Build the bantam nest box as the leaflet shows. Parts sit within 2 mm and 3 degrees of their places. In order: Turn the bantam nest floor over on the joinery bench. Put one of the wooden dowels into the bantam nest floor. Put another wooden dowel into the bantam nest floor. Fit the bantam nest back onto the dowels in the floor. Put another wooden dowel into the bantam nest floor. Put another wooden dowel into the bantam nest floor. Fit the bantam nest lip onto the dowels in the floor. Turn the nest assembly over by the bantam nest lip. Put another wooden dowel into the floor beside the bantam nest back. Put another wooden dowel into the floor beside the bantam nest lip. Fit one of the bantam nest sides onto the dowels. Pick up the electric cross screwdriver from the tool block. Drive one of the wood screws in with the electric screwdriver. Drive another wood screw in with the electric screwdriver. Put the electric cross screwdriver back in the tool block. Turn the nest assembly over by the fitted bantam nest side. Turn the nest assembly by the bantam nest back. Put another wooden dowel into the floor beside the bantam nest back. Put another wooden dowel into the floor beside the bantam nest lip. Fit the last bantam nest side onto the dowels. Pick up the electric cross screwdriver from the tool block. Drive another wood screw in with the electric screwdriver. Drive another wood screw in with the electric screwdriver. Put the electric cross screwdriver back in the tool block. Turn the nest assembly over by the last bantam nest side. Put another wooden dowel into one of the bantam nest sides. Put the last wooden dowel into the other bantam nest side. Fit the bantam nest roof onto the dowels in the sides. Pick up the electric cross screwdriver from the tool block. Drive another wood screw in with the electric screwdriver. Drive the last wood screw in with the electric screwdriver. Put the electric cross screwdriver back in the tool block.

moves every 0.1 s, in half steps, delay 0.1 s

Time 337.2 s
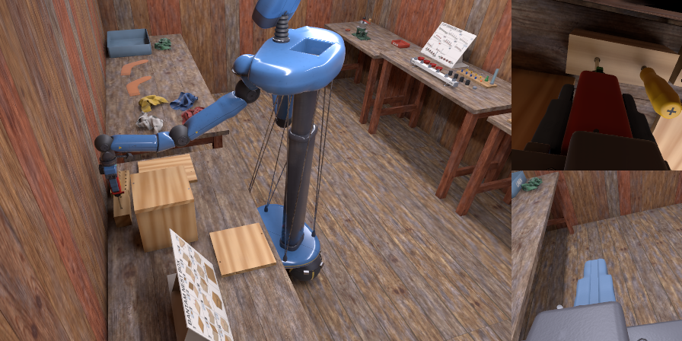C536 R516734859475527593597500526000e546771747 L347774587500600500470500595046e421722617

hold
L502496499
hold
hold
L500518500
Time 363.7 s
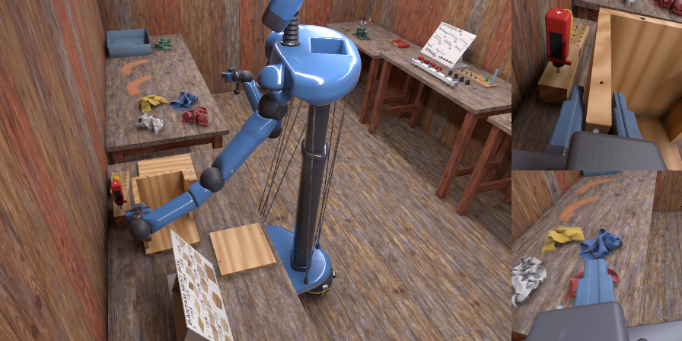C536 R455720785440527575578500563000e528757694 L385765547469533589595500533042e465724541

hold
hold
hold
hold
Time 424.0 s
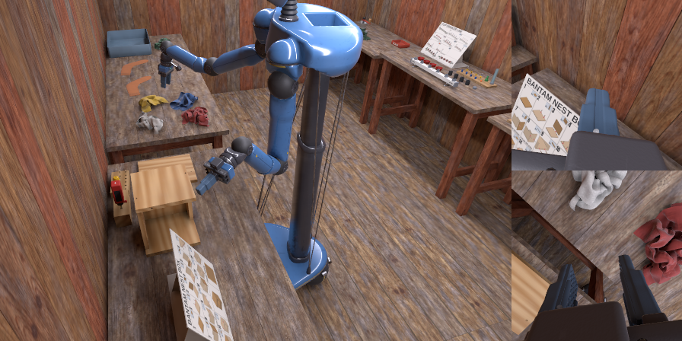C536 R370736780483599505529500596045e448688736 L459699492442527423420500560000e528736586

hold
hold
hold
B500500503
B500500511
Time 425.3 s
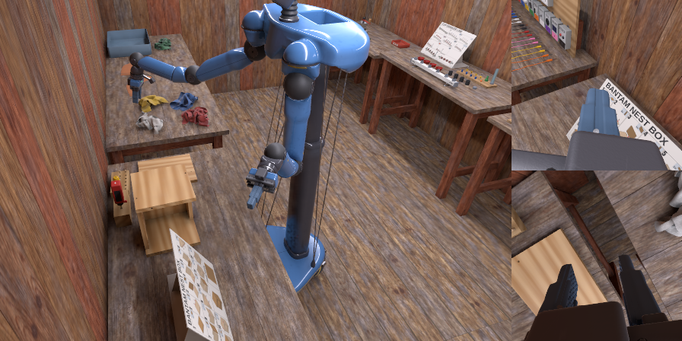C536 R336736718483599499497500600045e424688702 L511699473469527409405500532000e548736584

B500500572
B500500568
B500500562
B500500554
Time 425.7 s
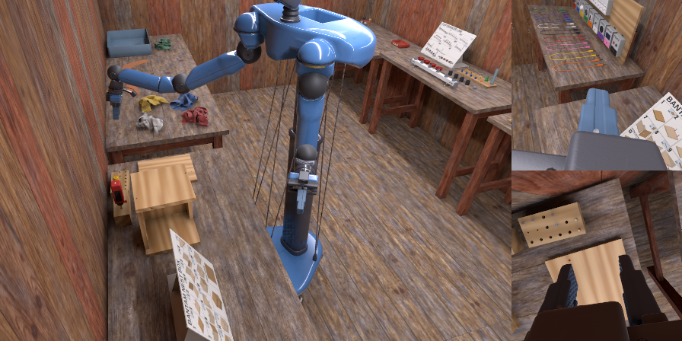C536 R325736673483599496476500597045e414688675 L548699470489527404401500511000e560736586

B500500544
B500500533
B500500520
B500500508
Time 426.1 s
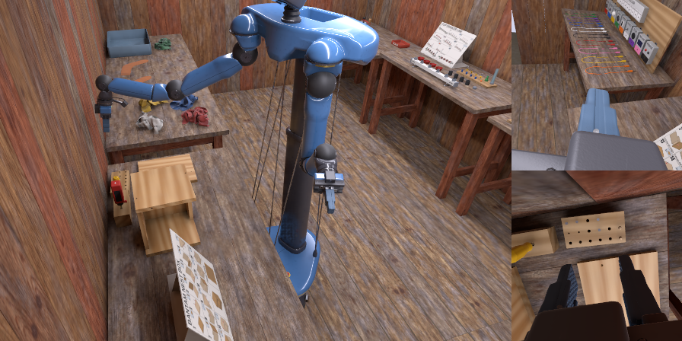C536 R323736649484599494466500594045e412688661 L567699472499527404400500501000e566736588

hold
hold
R500502500 L500502500
R500508500e500508500 L500508500e500508500
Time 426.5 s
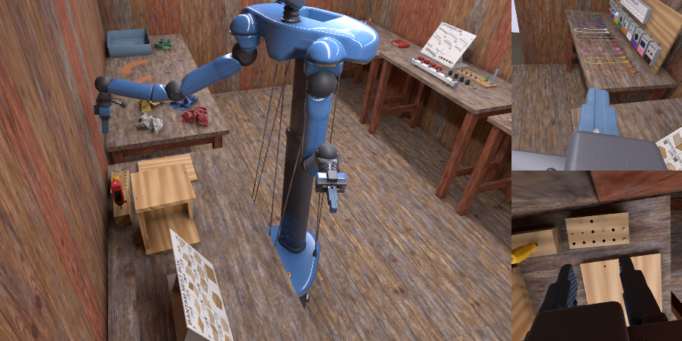C536 R323736649484599494466500594045e412688661 L567699472499527404400500501000e566736589

R501516498e500518500 L503518499e500520500
R501526498e500528500 L503526499e501530498
R500534500e500536500 L500534500e501536498
R500542500e500540500 L497542501e499540502
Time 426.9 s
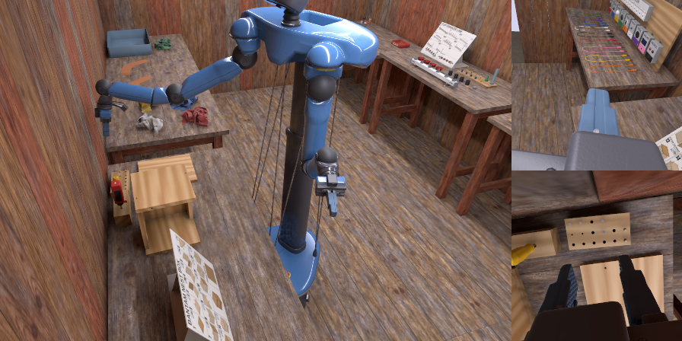C536 R323742649484599494466500594045e412694661 L567706472499527404400500501000e566742589

R499550502e500542500 L499548502e500540507
R500548500e500542500 L500546500e500540507
R502540501e500540500 L501542498e499540502
R500536500e500540500 L502540501e500540500
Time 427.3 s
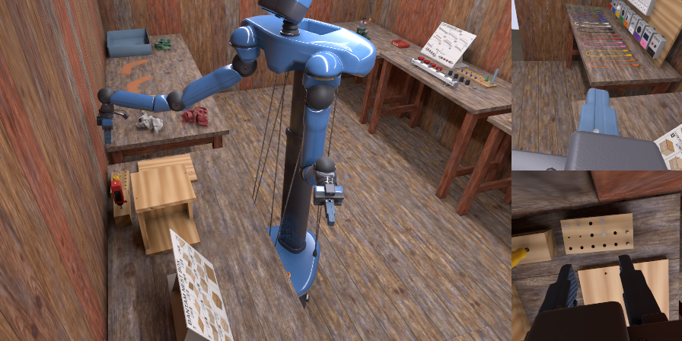C536 R323752649484599494466500594045e412703661 L567716472499527404400500501000e566751590

R500538500e500540500 L502538501e500540500
R500540500e500540500 L500540500e500540500
R500538500e500540500 L500538500e501540498
R500540500e500540500 L500540500e500540500
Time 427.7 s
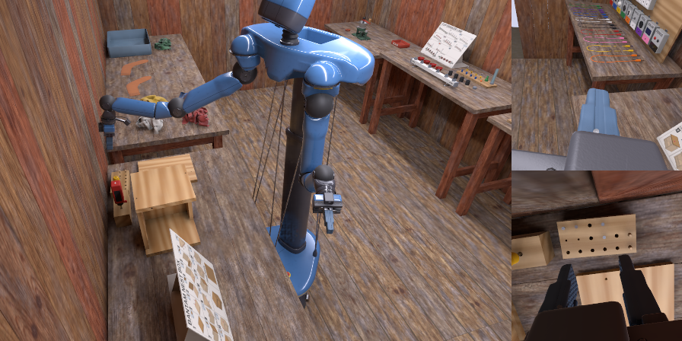C536 R323761649484599494466500594045e412712661 L567725472499527404400500501000e566760590

R500538500e500540500 L500538500e500540500
R502538501e500540500 L500540500e500540500
R502538501e500540500 L502538501e500540500
R500540500e500540500 L502540501e500540500
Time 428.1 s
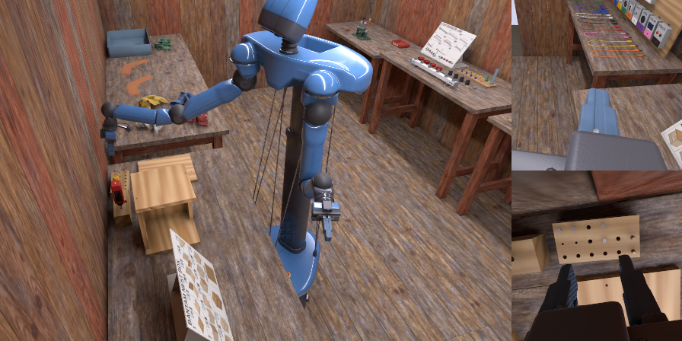C536 R323770649484599494466500594045e412721661 L567734472499527404400500501000e566769590

R500538500e500540500 L500538500e501540498
R500538500e500540500 L500540500e500540500
R500540500e500540500 L500540500e500540500
R500540500e500540500 L500540500e500540500
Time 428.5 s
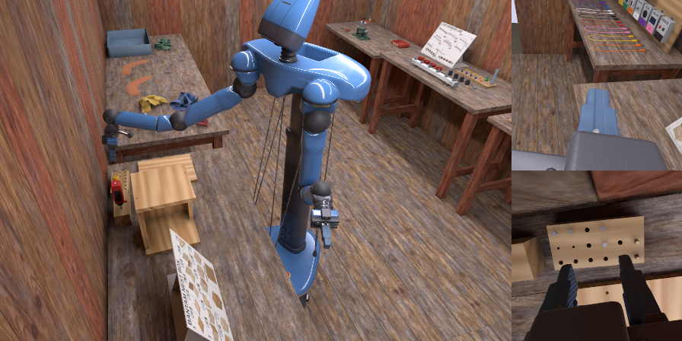C536 R323779649484599494466500594045e412730661 L567743472499527404400500501000e566778590

R500538500e500540500 L500538500e501540498
R500538500e500540500 L500538500e500540500
R500538500e500540500 L502538501e500540500
R500540500e500540500 L502540501e500540500
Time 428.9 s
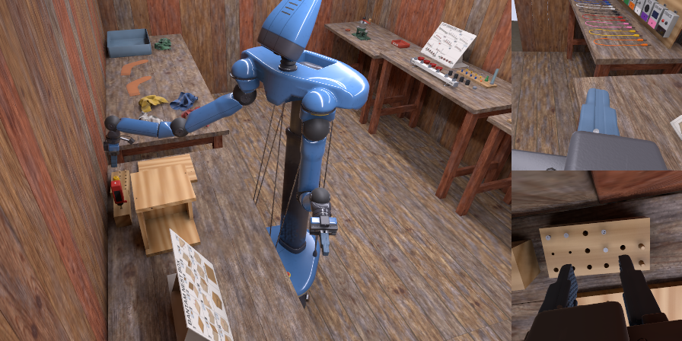C536 R323788649484599494466500594045e412739661 L567752472499527404400500501000e566787590

R500540500e500540500 L500540500e500540500
R500538500e500540500 L500538500e501540498
R500532500e500540500 L500532500e500540493
R502524501e500536500 L500524500e500538488
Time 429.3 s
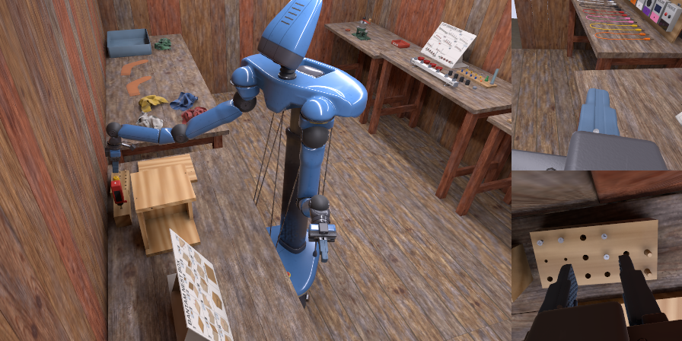C536 R323797649484599494466500594045e412748661 L567760472499527404400500501000e566796589

R502514501e500522500 L500514500e500524493
L500506500
R500500500
L502502501
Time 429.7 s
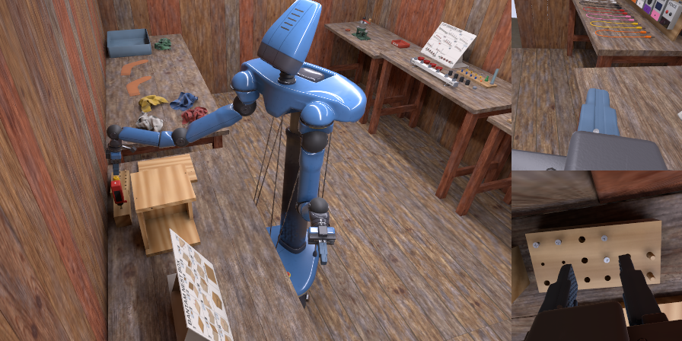C536 R323798649484599494466500594045e412751661 L567762472499527404400500501000e566799588

hold
hold
R475518494494500520500
R451532488487502539500
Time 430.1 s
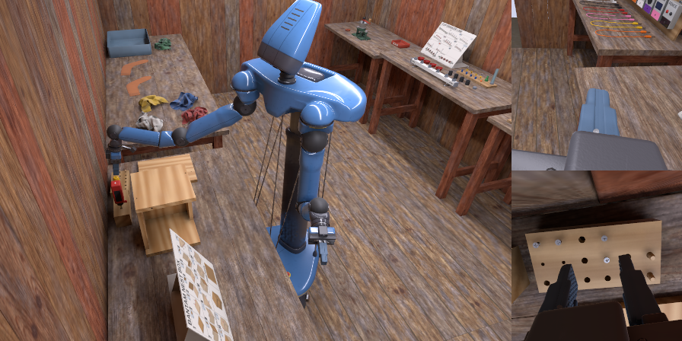C536 R321800648478597492466500594045e413753661 L567762472499527404400500501000e566799589

R445538487483502546500
R446534488483500546500
R460530492487500536500
R477526495493502522500
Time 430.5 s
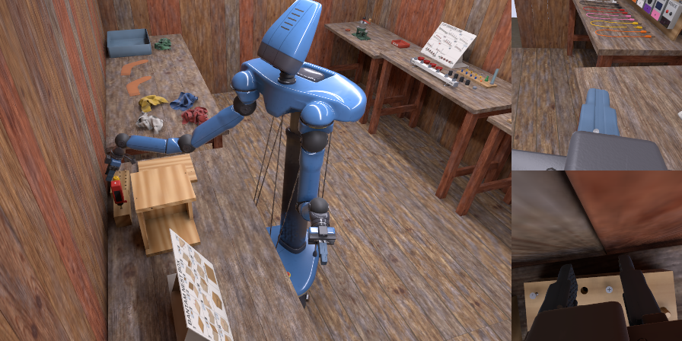C536 R311807646452586483466500594045e418762663 L567762472499527404400500501000e566799589

R491524499498502511500
R498524499
R503520502
R508514503
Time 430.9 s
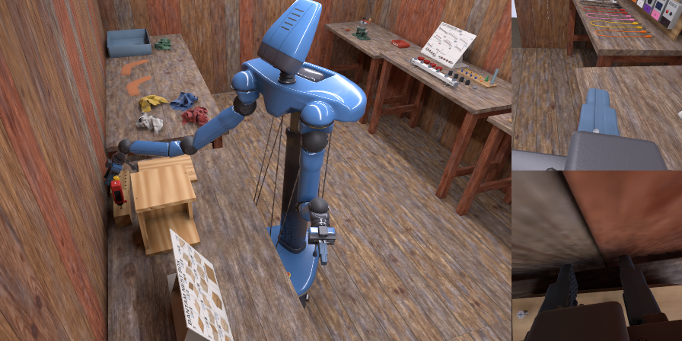C536 R309813645446582482467499594045e421765663 L567762472499527404400500501000e566799589

R515510507
R521506508
R527508510
R528504508
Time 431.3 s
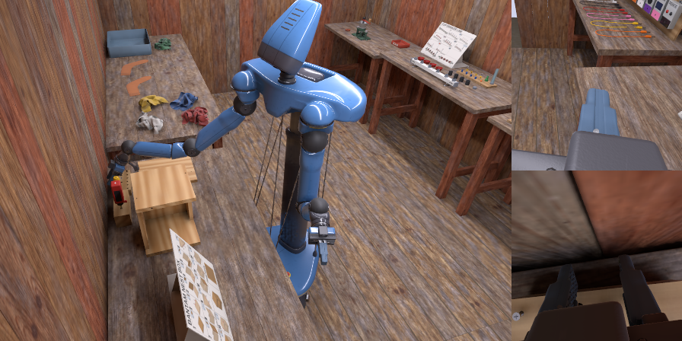C536 R313814647445582482467499595045e425770664 L567762472499527404400500501000e566799589

R517494506
R508484503499500497500
R512470503503500488500
R524462508509498475500
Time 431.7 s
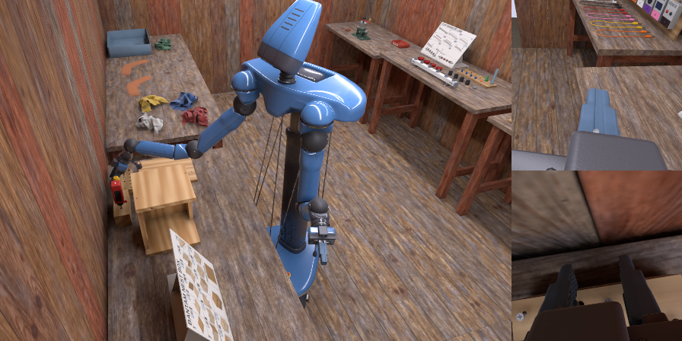C536 R316811648447583482467500595045e427772664 L567762472499527404400500501000e566799589

R536454513513498464500
R547452515516500456500
R544456516514502459500
R535464512511500467500
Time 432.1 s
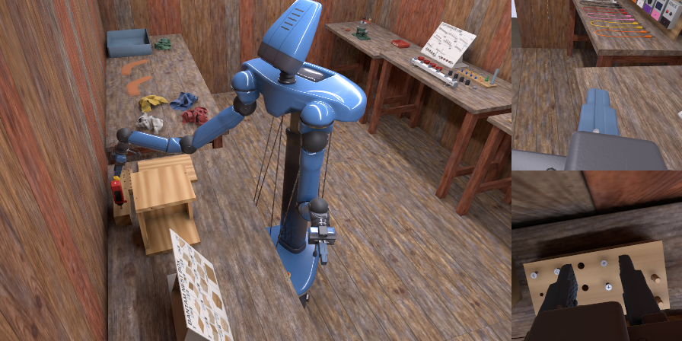C536 R325800651475596492467500594045e418761663 L567762472499527404400500501000e566799589

R519478507507500481500
R506492501
hold
hold
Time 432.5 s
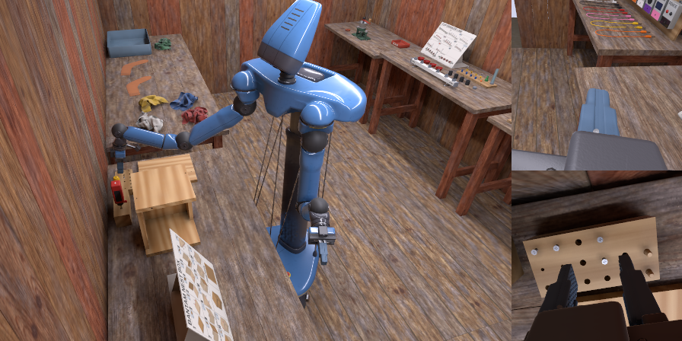C536 R328798652483598495467499594045e416758662 L567762472499527404400500501000e566799589

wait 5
R503482481499498497525
R504462460499496494500
R503448446497494493500
R505440435498494492500
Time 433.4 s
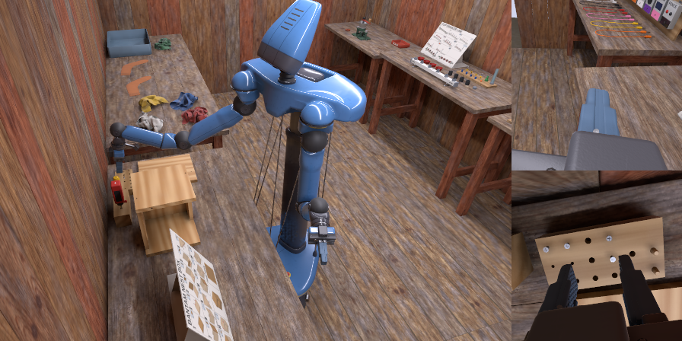C536 R328794648485599494466501594045e414755660 L567762472499527404400500501000e566799589

R507428424498494492500
R511420415497492493500
R518422407498490492500
R524428402501488491500
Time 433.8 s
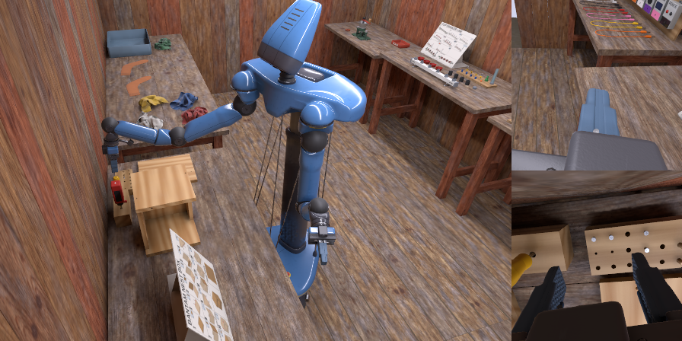C536 R330778631491599491461504592070e410744652 L567762472500527404400500501000e566799589

R529438398504486493500
R535450395506486494500
R539462400505486496500
R539474408507484497500
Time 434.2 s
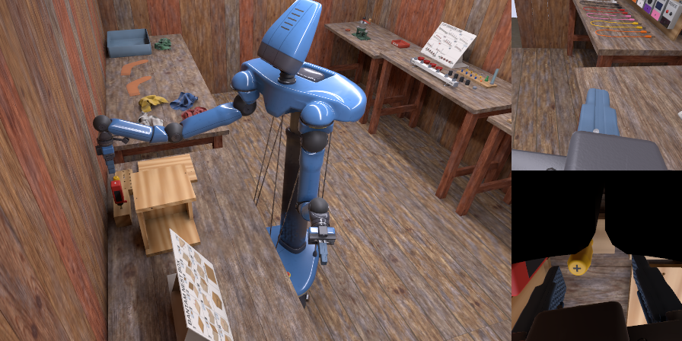C536 R336765608497600494452504588070e409731639 L567762472500527404400500501000e566799589

R536488424508486498500
R533498436506490499500
R526506450504492498500
R518508464503494499500
